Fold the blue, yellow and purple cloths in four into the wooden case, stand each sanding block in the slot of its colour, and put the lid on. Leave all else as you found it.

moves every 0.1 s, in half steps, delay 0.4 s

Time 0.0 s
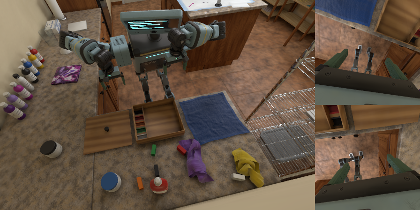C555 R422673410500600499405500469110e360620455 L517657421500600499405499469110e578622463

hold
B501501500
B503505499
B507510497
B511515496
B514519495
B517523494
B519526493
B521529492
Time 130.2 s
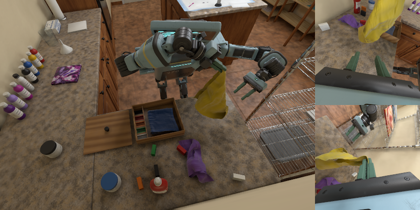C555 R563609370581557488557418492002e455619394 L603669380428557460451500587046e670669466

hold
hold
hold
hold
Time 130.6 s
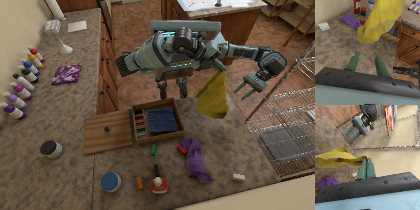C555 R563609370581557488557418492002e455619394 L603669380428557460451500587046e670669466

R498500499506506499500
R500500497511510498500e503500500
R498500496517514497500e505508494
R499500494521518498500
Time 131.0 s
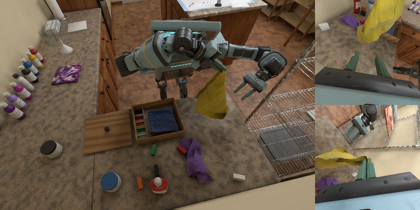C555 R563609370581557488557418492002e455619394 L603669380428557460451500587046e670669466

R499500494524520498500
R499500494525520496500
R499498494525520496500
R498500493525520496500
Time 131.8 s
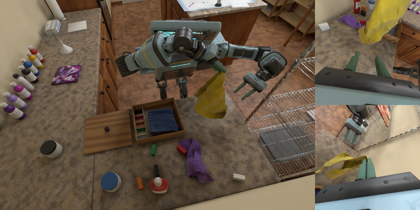C555 R562609369580558485548423459002e455619394 L603669380428557460451500587046e670669466

R498500496524520498500
R498500493524520498500e503500500
R499502494524520495500e505506494
R499502494524522495500
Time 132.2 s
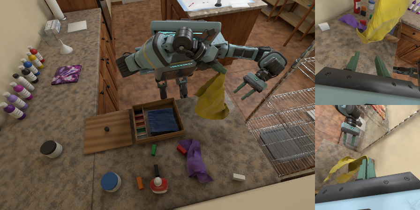C555 R562609367579559484538431438002e456620394 L603669380428557460451500587046e670669466

R498500493524520498500
R499498494524520498500
R499500494524520495500
R499502494524520495500
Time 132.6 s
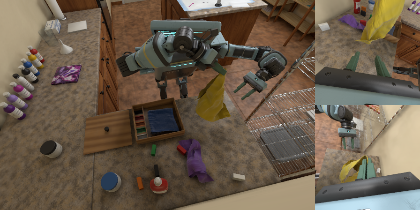C555 R562610366578560482524445420002e456620394 L603669380428557460451500587046e670669466

R496502495524520498500e506502499
R498500496524520498500
R499500494524520495500e508504496
R499500494524520495500
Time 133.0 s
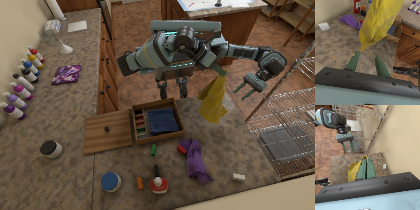C555 R561609365577561481511458410002e457619395 L603669380428557460451500587046e670669466

R498502493525520496500
R498500493525520496500
R498500496522520497500
R498500496522520497500
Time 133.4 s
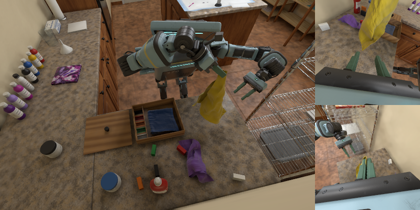C555 R561609364576562480495475403002e458619394 L603669380428557460451500587046e670669466

R499500494525520496500
R499502494525520496500
R498502496524520498500
R498500496524520498500e508504496
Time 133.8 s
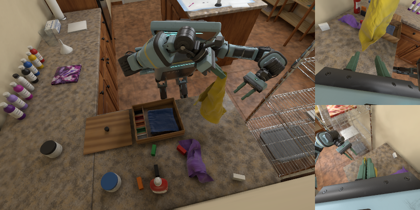C555 R561610362574564480479494402002e459619395 L603669380428557460451500587046e670669466

R499500494524520495500
R498502493524520495500
R496502495520516497500
R500498497513512500500
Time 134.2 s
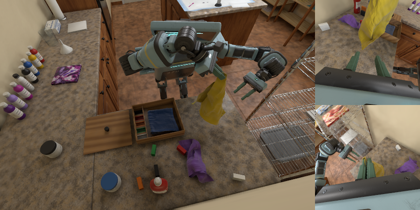C555 R560610361573566481465513407002e460618395 L603669380428557460451500587046e670669466

R501500498506506499500
R500500500
hold
hold
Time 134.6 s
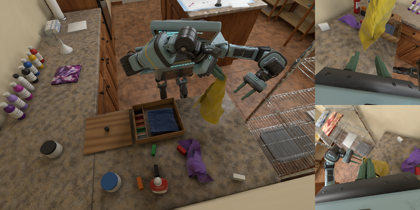C555 R560610360572567482453529417002e461618394 L603669380428557460451500587046e670669466

hold
hold
hold
hold
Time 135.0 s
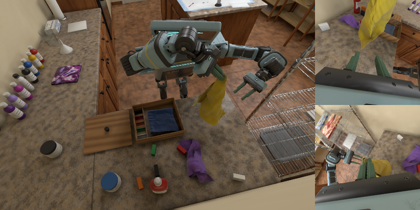C555 R560610360572567482451531419002e462618394 L603669380428557460451500587046e670669466

hold
hold
hold
hold
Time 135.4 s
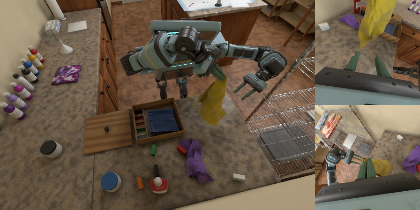C555 R560610360572567482451531419002e462618394 L603669380428557460451500587046e670669466

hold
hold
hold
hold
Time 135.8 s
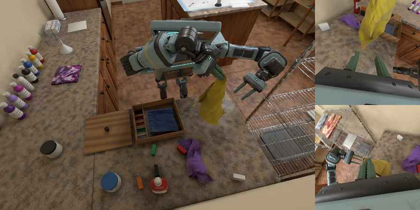C555 R560610360572567482451531419002e462618394 L603669380428557460451500587046e670669466

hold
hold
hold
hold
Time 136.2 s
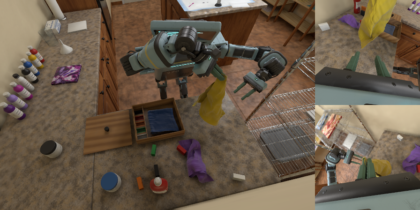C555 R560610360572567482451531419002e462618394 L603669380428557460451500587046e670669466

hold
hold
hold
R498500499498500506500
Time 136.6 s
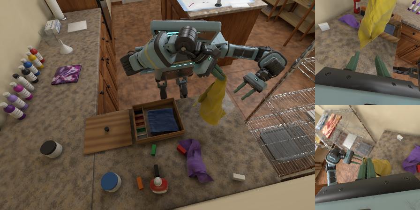C555 R560610360572567482451531419002e462618394 L603669380428557460451500587046e670669466

R495500496493500512500
R492500494489498519500
R488502493485498524500
R488502493484498525500e530488510
R489500492484498525500e533490509
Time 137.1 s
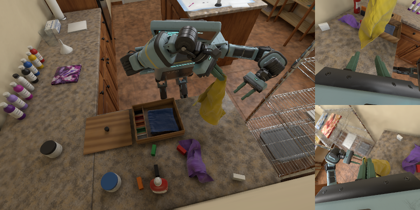C555 R559610360571568482450530418002e462618395 L603669380428557460451500587046e670669466

R488500489484498525500e532490511
R487500490483496527500e530492510
R489500492483496527500
R489500492484498525500
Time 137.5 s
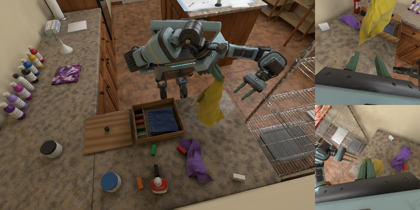C555 R557610358559577475448512415002e468615397 L603669380428557460451500587046e670669466

R487500490484498525500
R487498490481496526500
R487498490481496526500
R487498490484498525500
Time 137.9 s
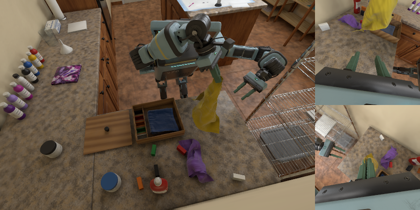C555 R554610356542584465451489414002e476612400 L603669380428557460451500587046e670669466

R487498490484498525500
R487496490483496527500
R487496490483496527500
R487496490484498525500
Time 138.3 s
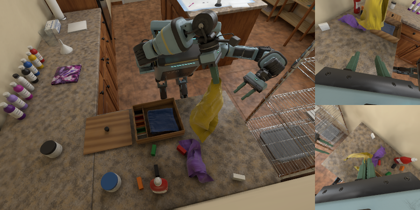C555 R552610354529585456456470415002e479610403 L603669380428557460451500587046e670669466

R489496492484498525500
R489494492481496526500
R487494490481496526500e503490512
R487496490484498525500e505490514
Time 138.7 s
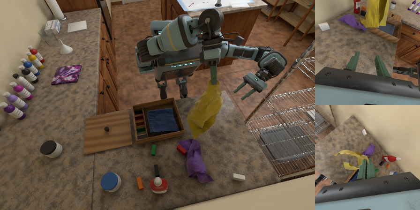C555 R549609352513583445466452419002e482608405 L603669380428557460451500587046e670669466

R489496492484498525500
R490494490484496525500
R490494490484496525500
R489494492484496525500
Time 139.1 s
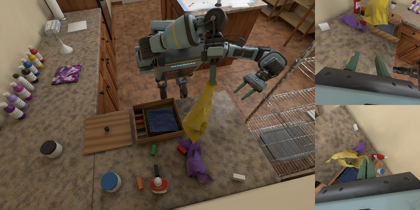C555 R546608350499576435478436426002e484606408 L603669380428557460451500587046e670669466

R490494493487498520500
R494496495489498514500
hold
R498498499
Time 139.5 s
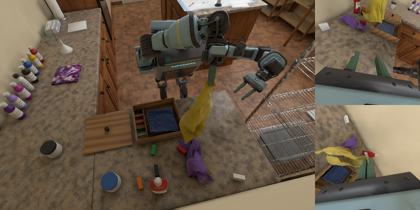C555 R544607347486566426494425435002e485605409 L603669380428557460451500587046e670669466

hold
hold
hold
hold
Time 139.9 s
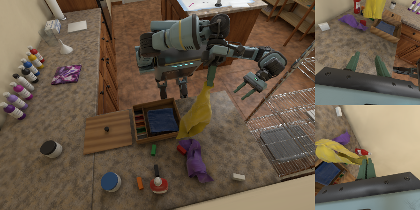C555 R542607346480558421504419441002e484604410 L603669380428557460451500587046e670669466

hold
hold
hold
hold
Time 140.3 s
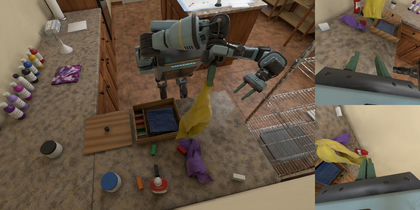C555 R542606346481558421503420441002e484604410 L603669380428557460451500587046e670669466

hold
hold
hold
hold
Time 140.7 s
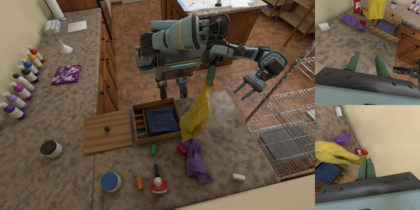C555 R542606346481558421503420441002e484604410 L603669380428557460451500587046e670669466

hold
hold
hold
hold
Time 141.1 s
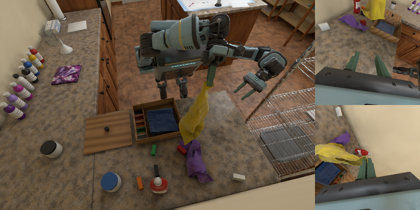C555 R542606346481558421503420441002e484604410 L603669380428557460451500587046e670669466

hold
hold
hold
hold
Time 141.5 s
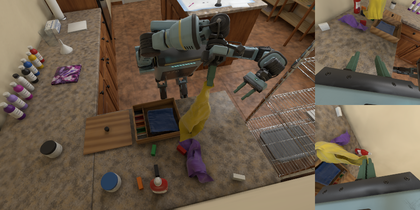C555 R542606346481558421503420441002e484604410 L603669380428557460451500587046e670669466

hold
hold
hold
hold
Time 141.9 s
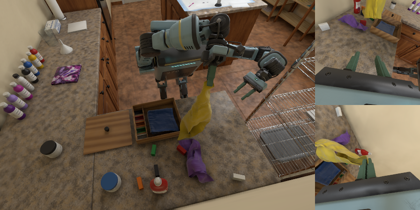C555 R542606346481558421503420441002e484604410 L603669380428557460451500587046e670669466

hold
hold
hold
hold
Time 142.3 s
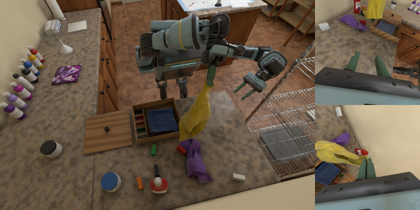C555 R542606346481558421503420441002e484604410 L603669380428557460451500587046e670669466

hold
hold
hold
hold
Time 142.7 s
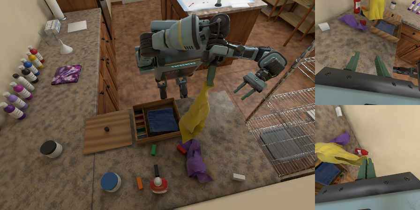C555 R542606346481558421503420441002e484604410 L603669380428557460451500587046e670669466

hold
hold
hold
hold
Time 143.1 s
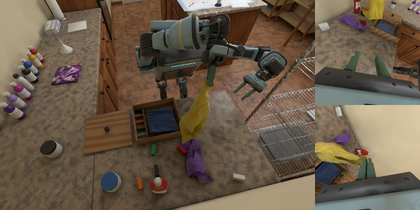C555 R542606346481558421503420441002e484604410 L603669380428557460451500587046e670669466

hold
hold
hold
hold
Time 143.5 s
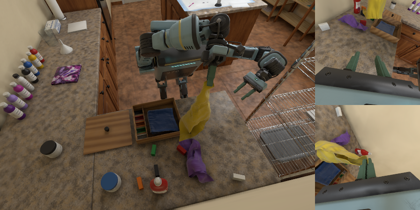C555 R542606346481558421503420441002e484604410 L603669380428557460451500587046e670669466

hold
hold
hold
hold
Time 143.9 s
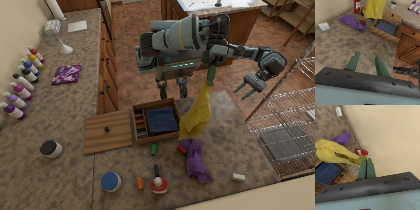C555 R542606346481558421503420441002e484604410 L603669380428557460451500587046e670669466

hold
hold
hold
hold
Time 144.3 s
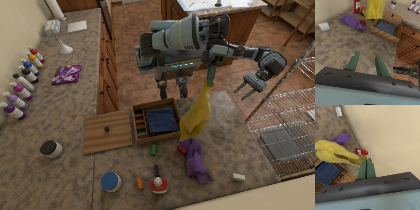C555 R542606346481558421503420441002e484604410 L603669380428557460451500587046e670669466

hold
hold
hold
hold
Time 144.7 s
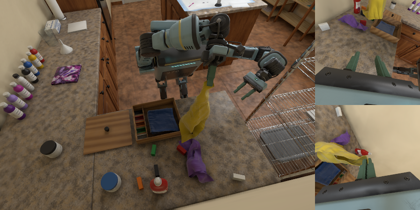C555 R542606346481558421503420441002e484604410 L603669380428557460451500587046e670669466

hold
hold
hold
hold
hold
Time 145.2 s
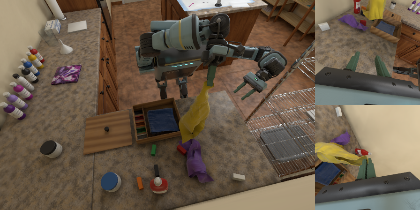C555 R542606346481558421503420441002e484604410 L603669380428557460451500587046e670669466

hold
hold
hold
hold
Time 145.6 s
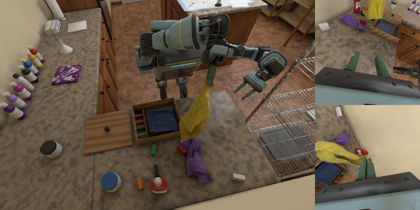C555 R542606346481558421503420441002e484604410 L603669380428557460451500587046e670669466

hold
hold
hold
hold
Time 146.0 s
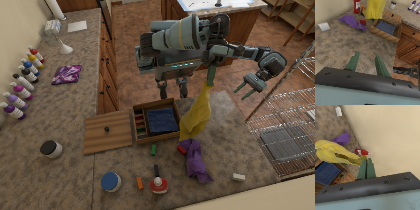C555 R542606346481558421503420441002e484604410 L603669380428557460451500587046e670669466

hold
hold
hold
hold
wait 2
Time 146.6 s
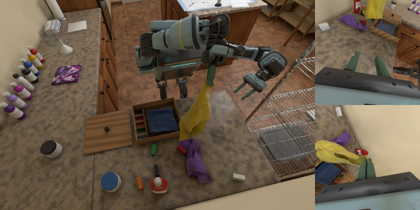C555 R542606346481558421503420441002e484604410 L603669380428557460451500587046e670669466

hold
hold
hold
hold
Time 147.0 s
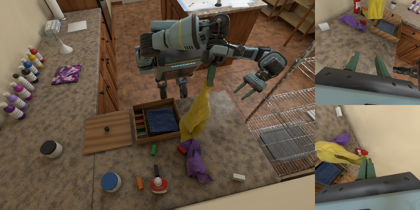C555 R542606346481558421503420441002e484604410 L603669380428557460451500587046e670669466

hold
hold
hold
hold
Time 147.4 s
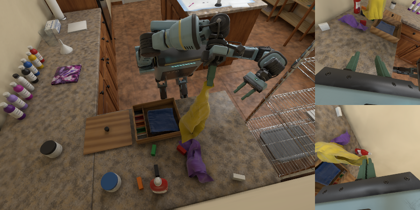C555 R542606346481558421503420441002e484604410 L603669380428557460451500587046e670669466

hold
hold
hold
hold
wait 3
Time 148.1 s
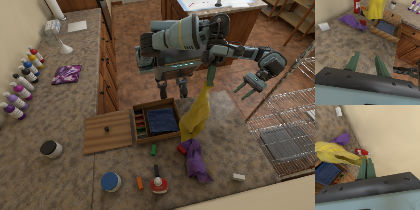C555 R542606346481558421503420441002e484604410 L603669380428557460451500587046e670669466

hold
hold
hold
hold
